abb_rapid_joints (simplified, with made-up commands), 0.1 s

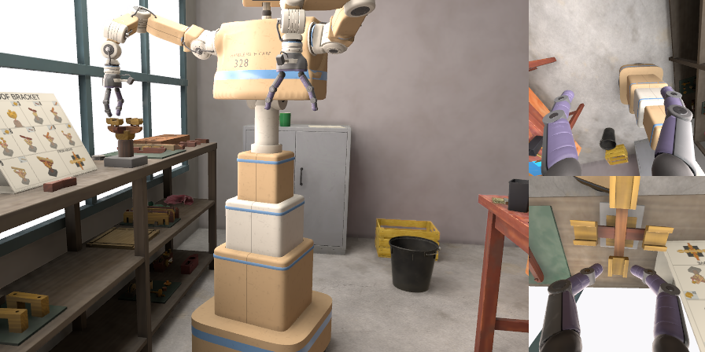R joints -35 118 17 104 -65 16 106, 313 -514 1025, -3 -2 -100, 97 24 -3, 41, tips 0 -29 145, 0 29 146. L joints 110 34 -105 97 -84 15 -119, 411 273 1066, 0 0 -100, 0 -100 0, 126, tips 0 75 146, 0 -74 147. Torso joints 591. Base. Camera 1616 779 1078, -89 -43 -17, -44 90 1
T_ROB_R: MoveAbsJ [-35.3,118.1,17.1,103.9,-65.4,16.2,106.0], v10, fine, tool0;
T_ROB_R: g_MoveTo 41.1;
T_ROB_R: Set_thumb [0.0,-29.2,145.3];
T_ROB_R: Set_index [0.0,28.5,146.3];
T_ROB_L: MoveAbsJ [109.8,34.3,-105.3,96.6,-83.9,15.3,-118.9], v10, fine, tool0;
T_ROB_L: g_MoveTo 126.1;
T_ROB_L: Set_thumb [0.0,74.5,146.0];
T_ROB_L: Set_index [0.0,-74.0,146.6];
Set_torso [591.4];
Set_base [0.0,0.0,0.0];

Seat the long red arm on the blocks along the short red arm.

T_ROB_R: MoveAbsJ [-30.4,116.2,15.1,105.5,-68.4,16.2,104.5], v200, fine, tool0;
T_ROB_R: g_MoveTo 33.8;
T_ROB_R: Set_thumb [0.0,-25.2,145.3];
T_ROB_R: Set_index [0.0,24.6,146.3];
T_ROB_L: MoveAbsJ [109.8,34.3,-105.3,96.7,-83.9,15.3,-118.8], v10, fine, tool0;
Set_base [-0.2,-0.2,0.0];
